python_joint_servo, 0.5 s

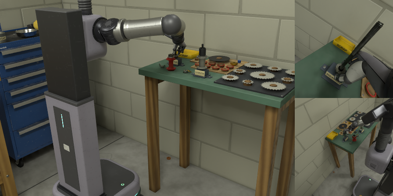R joints 122 73 45 112 -100 -34 53, 512 -207 919, 1 36 -93, 100 -2 0, 21, tips 11 16 104, 12 63 105, 6 38 53, -8 36 47. Torso joints 748. Base. Camera -960 -1235 1390, 70 60 -38, 64 -77 -3
arm.servo_j([2.133, 1.267, 0.793, 1.963, -1.749, -0.585, 0.919])
arm.gripper.move(0.021)
arm.move_thumb(0.011, 0.016, 0.104)
arm.move_index(0.012, 0.063, 0.105)
arm.move_middle(0.006, 0.038, 0.053)
arm.move_ring(-0.008, 0.036, 0.047)
torso.move(0.748)
base.move(0.000, 0.000, 0.000)

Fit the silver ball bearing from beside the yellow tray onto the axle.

arm.servo_j([2.161, 1.276, 0.803, 1.968, -1.717, -0.618, 0.896])
arm.gripper.move(0.025)
arm.move_thumb(0.012, 0.014, 0.104)
arm.move_index(0.012, 0.065, 0.105)
arm.move_middle(0.006, 0.036, 0.061)
arm.move_ring(-0.008, 0.034, 0.055)
